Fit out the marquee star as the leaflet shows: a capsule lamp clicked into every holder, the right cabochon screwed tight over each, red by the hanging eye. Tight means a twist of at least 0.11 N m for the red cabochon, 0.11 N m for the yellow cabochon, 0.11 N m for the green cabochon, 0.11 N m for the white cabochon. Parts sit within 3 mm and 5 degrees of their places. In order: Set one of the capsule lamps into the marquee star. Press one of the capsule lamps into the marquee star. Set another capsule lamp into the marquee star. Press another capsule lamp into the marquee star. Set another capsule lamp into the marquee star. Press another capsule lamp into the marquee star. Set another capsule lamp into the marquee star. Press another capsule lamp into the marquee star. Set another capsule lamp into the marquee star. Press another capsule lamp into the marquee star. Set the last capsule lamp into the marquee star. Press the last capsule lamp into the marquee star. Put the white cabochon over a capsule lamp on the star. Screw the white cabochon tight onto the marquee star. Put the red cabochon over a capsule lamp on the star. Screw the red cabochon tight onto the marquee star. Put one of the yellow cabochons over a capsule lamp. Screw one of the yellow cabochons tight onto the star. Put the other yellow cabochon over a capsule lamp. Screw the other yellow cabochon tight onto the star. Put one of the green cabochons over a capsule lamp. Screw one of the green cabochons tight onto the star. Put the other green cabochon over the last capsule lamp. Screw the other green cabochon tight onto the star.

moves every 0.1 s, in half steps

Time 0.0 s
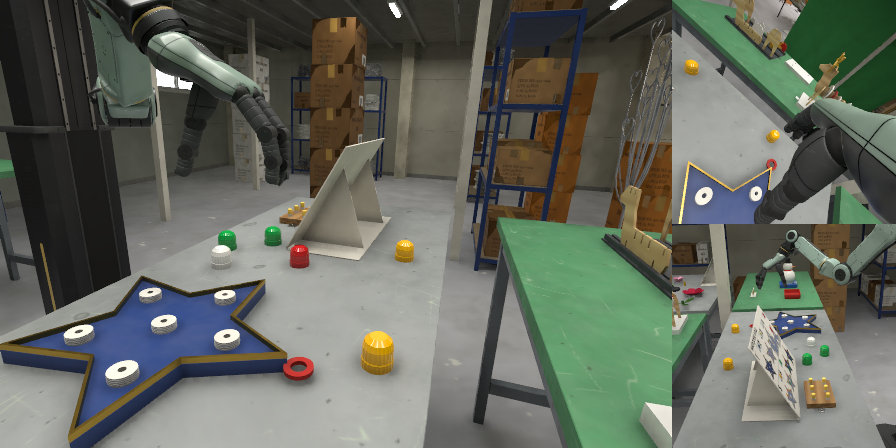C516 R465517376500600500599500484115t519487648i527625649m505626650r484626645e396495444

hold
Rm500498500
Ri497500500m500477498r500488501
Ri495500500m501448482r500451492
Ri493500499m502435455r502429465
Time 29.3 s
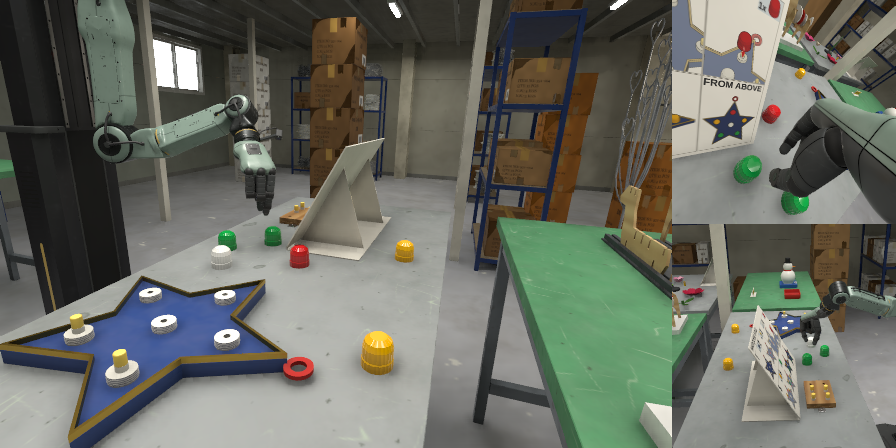C516 R457555481500600499542499409014t519533649i520579650m508552590r486548580e356521503

R545502601
R545502601
R545500601
R545500601503496499500
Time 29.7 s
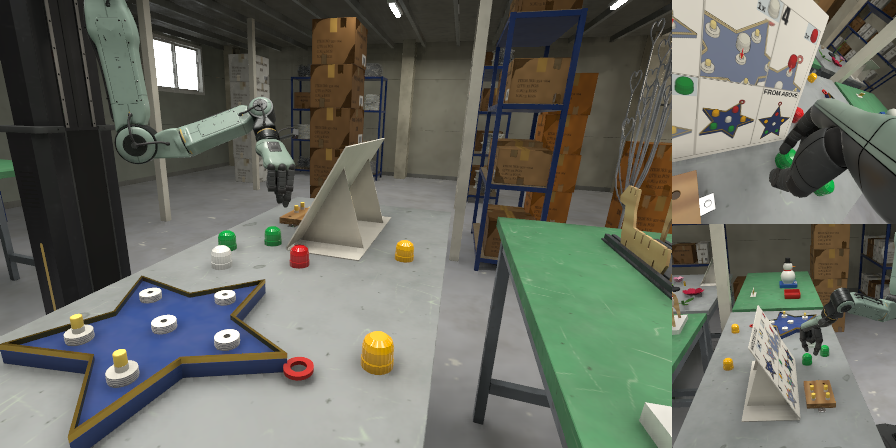C516 R466556503500600499543499410014t519533649i520579650m508552590r486548580e368521505

R547500602
R545502601504498502500
R545504601
R545508599
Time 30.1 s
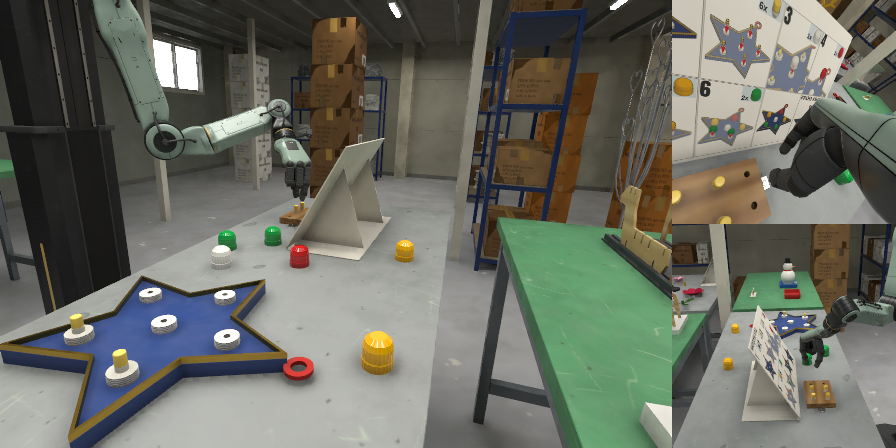C516 R476556526500600499544499410014t519533649i520579650m508552590r486548580e382519512

R541514593
R532520574
R521526548
R510520524
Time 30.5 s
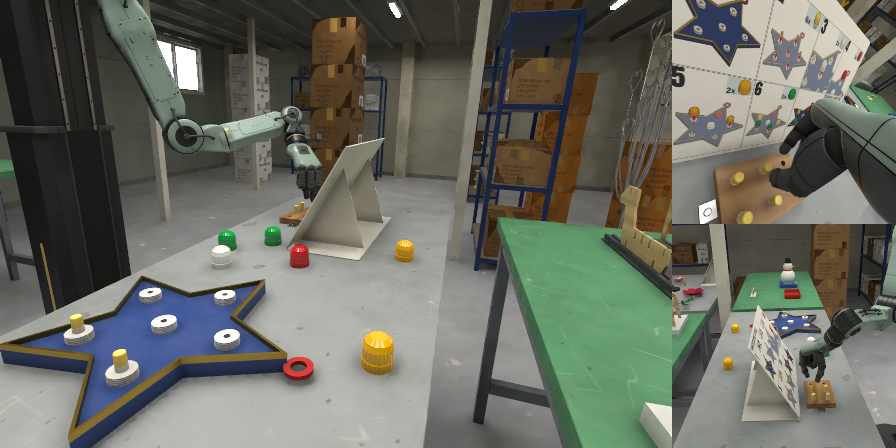C516 R482561540500600499544500410014t519533649i520579650m508552590r486548580e392516521

hold
R500500500
R501500498
R502500501500498500500
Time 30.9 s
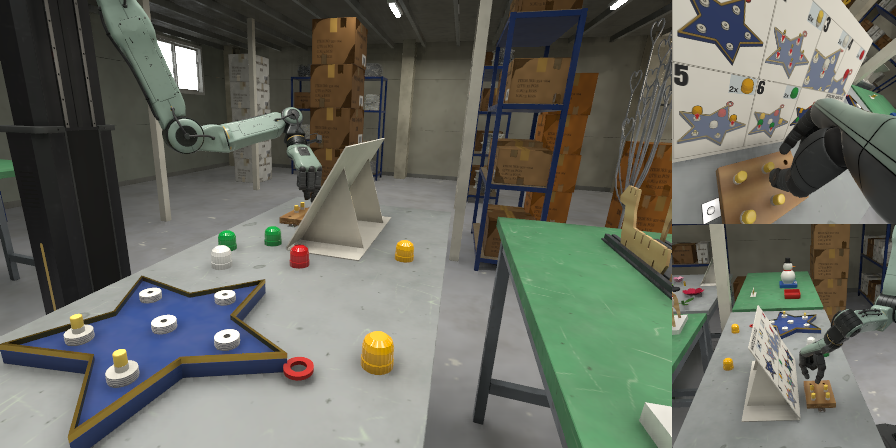C516 R482562540500600500544500410014t519533649i520579650m508552590r486548580e392515521

hold
R500504500
R501518498
R501534498t500502500i500499500
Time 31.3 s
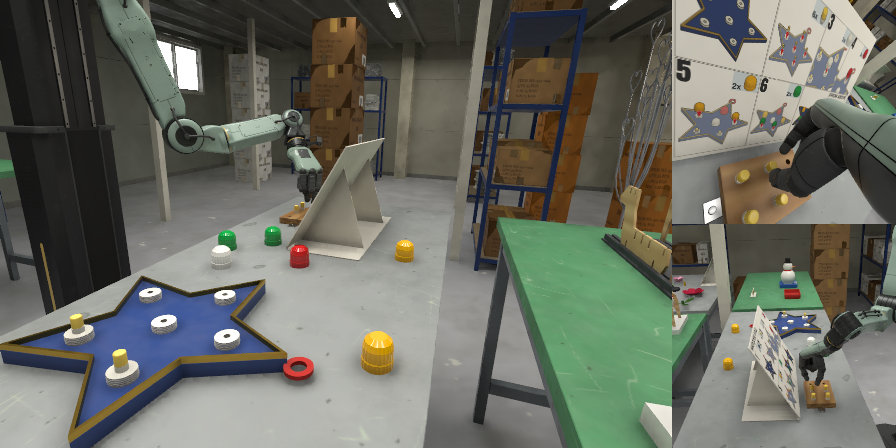C516 R482565540500600500545500410014t519533649i520579650m508552590r486548580e392515521

R500538500t500503500i500498500m500500499
R500532500t501507499i501494499m500500497r500501497
R500520500t500502500i500498500m499500500r501500500
R498508499t500504500i500496500m500500501r500500501
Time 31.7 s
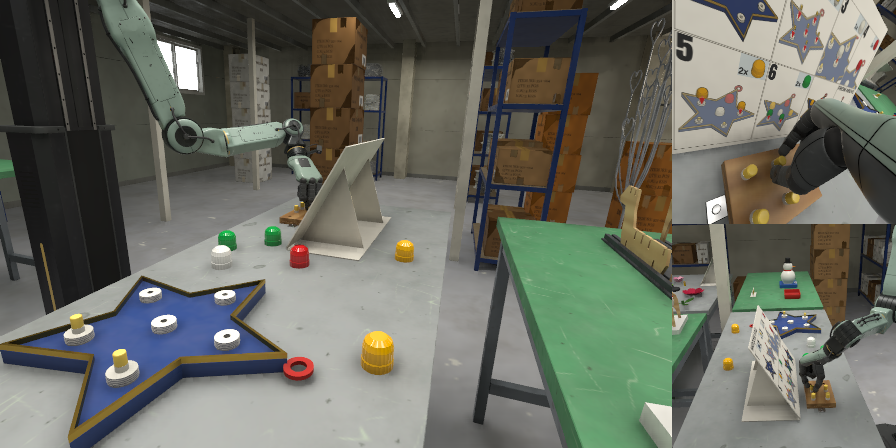C516 R482571540500600500545500411007t520538648i521576650m508552588r487548579e391516521

R500502500i500498501
R500500500t500504500i500496500
Rt500504500i501495500
Rt500504500i501495500
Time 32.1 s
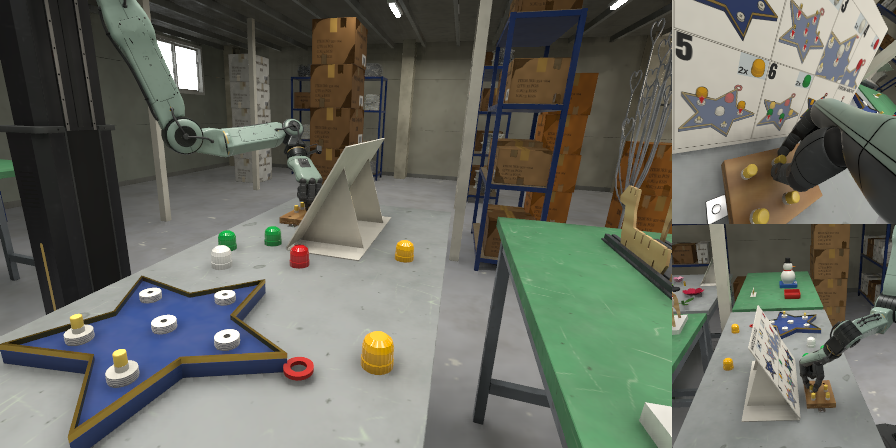C516 R482571540500600500545500411002t520541649i521572650m508552590r486548580e391516521

Rt500500499i500499500
Rt500504499i500496499m500500499r500500499
R500496500t501508497i501493497m500500496r500500496
R500478500t501510497i501491497
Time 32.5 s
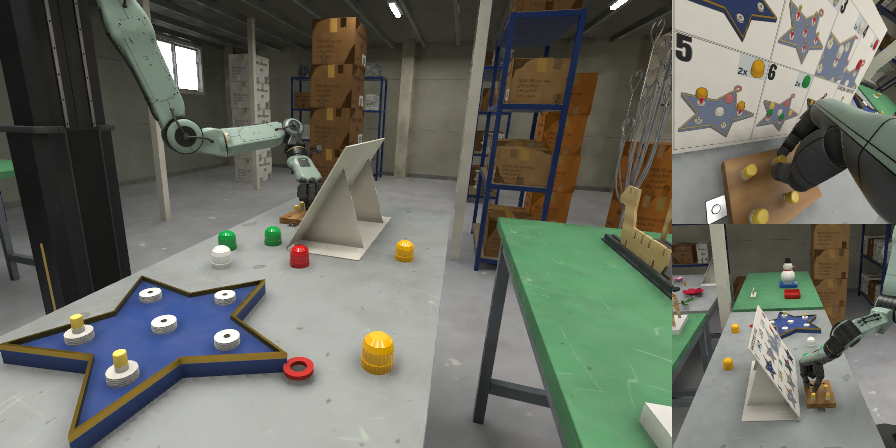C516 R482570540500600500545500411001t520542648i521571650m508553587r486548578e391516521

R498458495m500500496r500500496
R494442472t501510497i502491497m500500496r500500497
R490434446t501509498m500500496r500500497
R484448420m500500496r500500497
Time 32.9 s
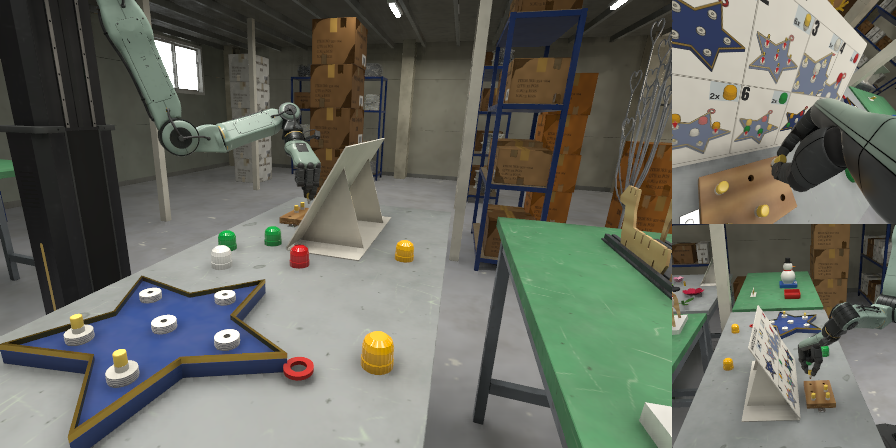C516 R481557532500600500545500411000t519542648i522571650m508553582r486548574e390517518

R481470401m500500496r500501497
R477486393
R478492391m500500496r500501497
R477498393
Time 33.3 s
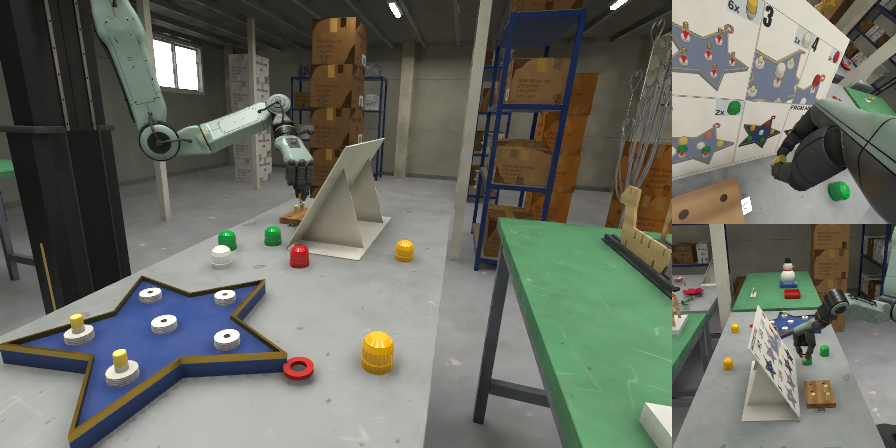C516 R476553508500600501545501411000t519543648i522571650m508553578r486550570e381519509

R477500393m500501497r500501497
R478500391
R480502392
R480502392t502509497r500501499
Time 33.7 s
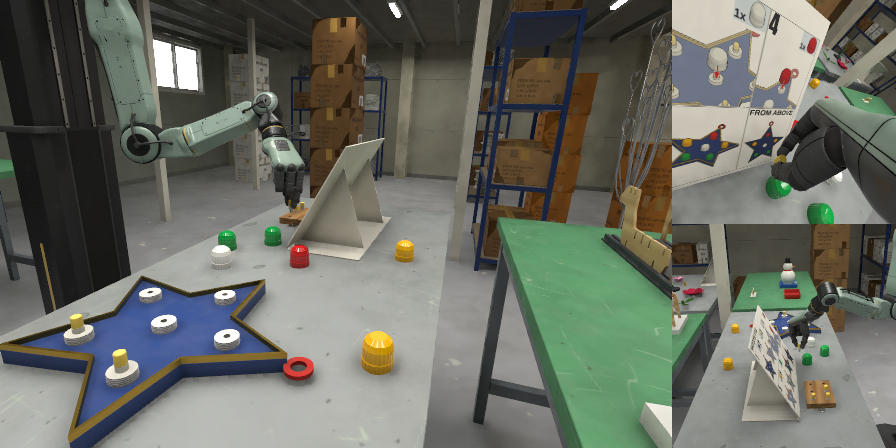C516 R472554484500600501545501411001t519543648i522571650m508554576r486550568e373521504

R480500392
R480500392
R483502391
R484500392
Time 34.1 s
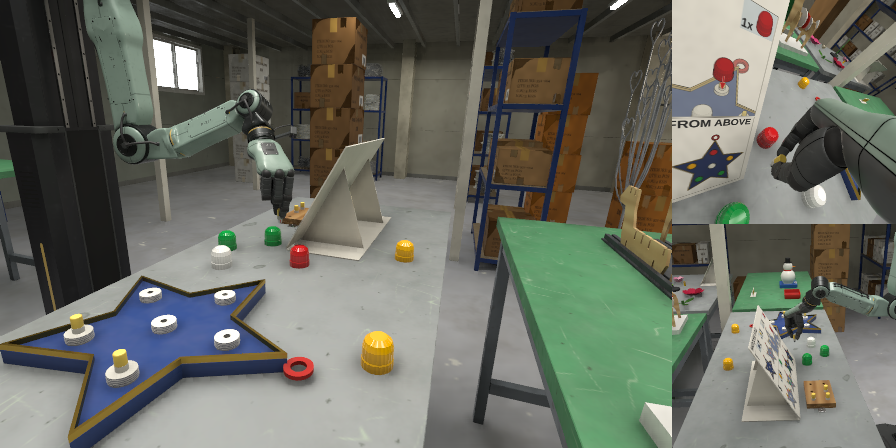C516 R468554460500600501545501411001t520543648i522571650m508554576r486551567e370521502

R486500392
R487502391
R490500390
R494500389
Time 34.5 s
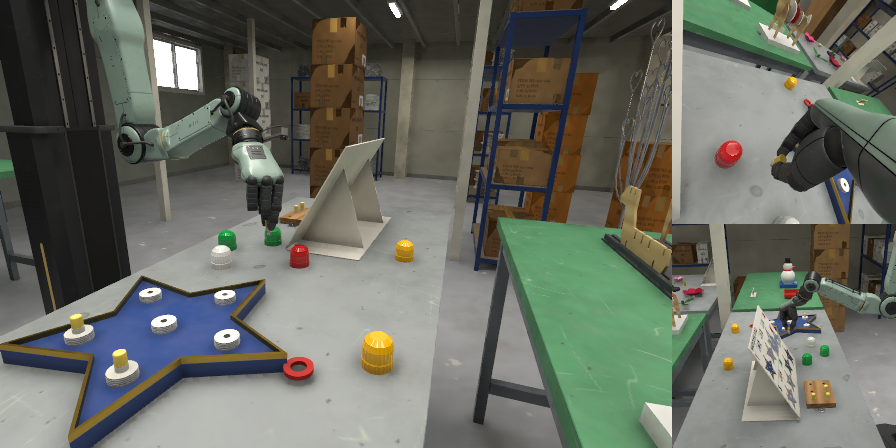C516 R466554436500600501545501411001t520543648i522571650m508554576r486551567e374520499

R494500389
R496500390
R498500391
R497500388
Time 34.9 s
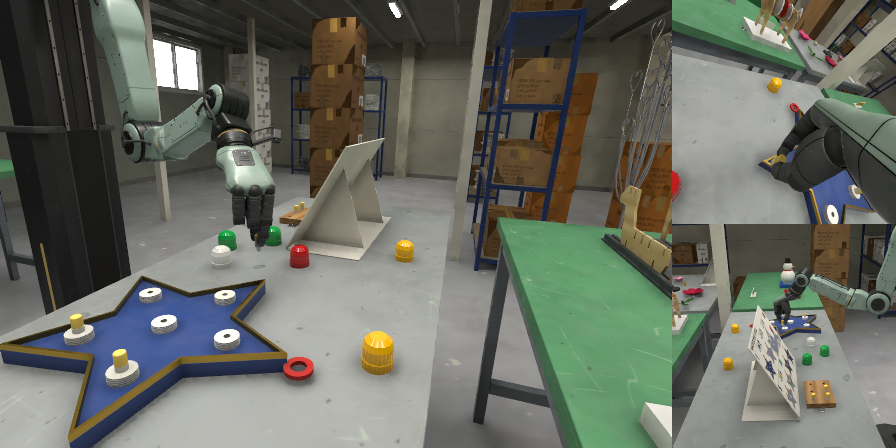C516 R465554411500600501545501411001t520543648i522571650m508554576r486551567e382518489

R497500388
R499500389
R498500391
R496502390
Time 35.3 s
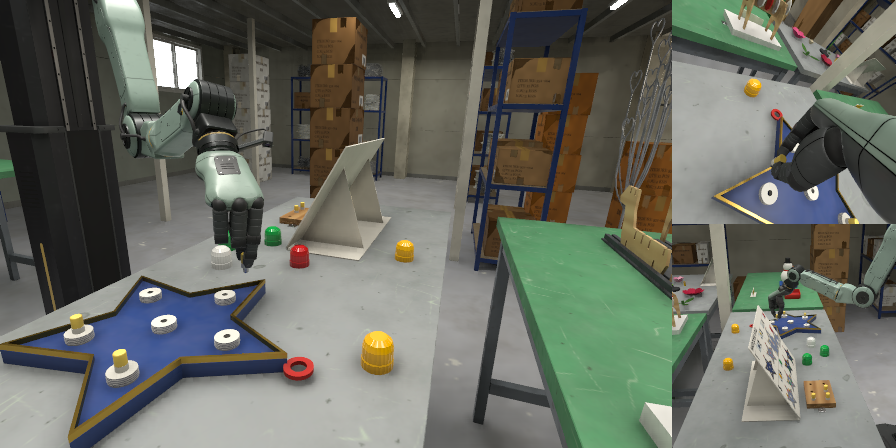C516 R465554387500600501545501411001t520543648i522571650m508554576r486551567e389514476

R498504391
R499510393
R499516404
R498522432
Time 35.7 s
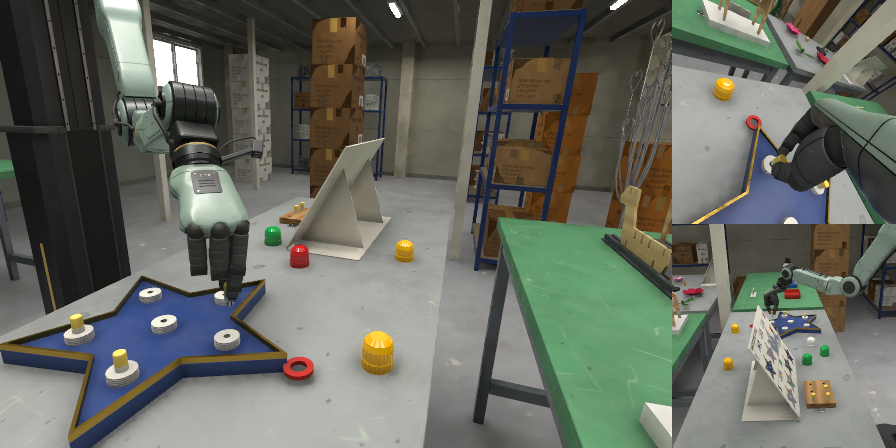C516 R464557365499600501545501411001t520543648i522571650m508554576r486551567e396506460

R499522461
R500514485
Rt503509497
hold
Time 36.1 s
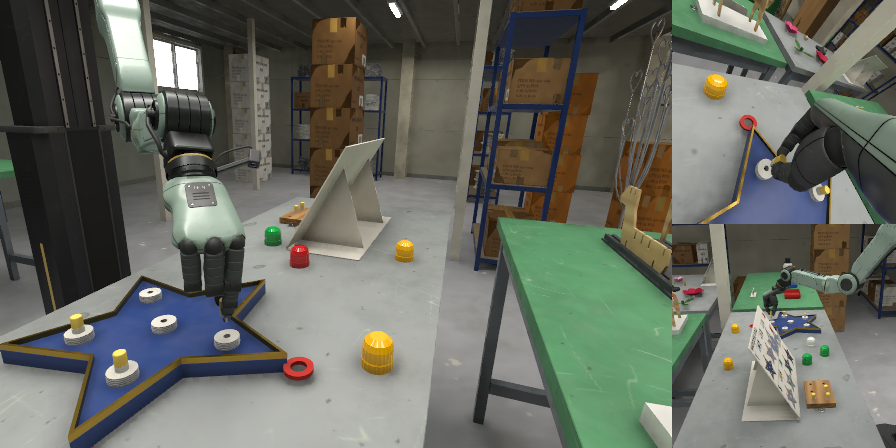C516 R464559362500600500545500411001t520543648i522571650m508554576r486551567e397503456

hold
R501516498
R501530498
R500526500
